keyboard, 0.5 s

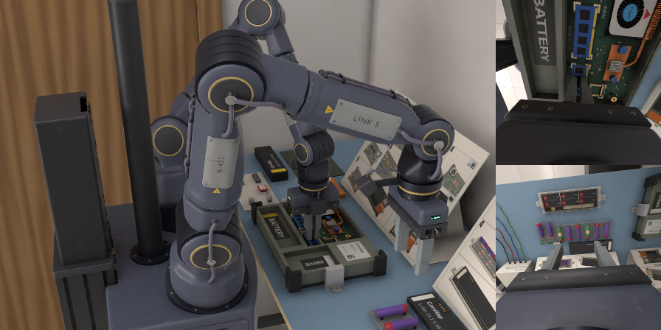R 254 602 848, 0 100 0, -25 0 97, 60. L 128 801 1226, 0 100 1, 97 0 25, 6. Base. Camera 845, -1 45 89, 100 3 0

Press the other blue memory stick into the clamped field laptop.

L> f8 z2
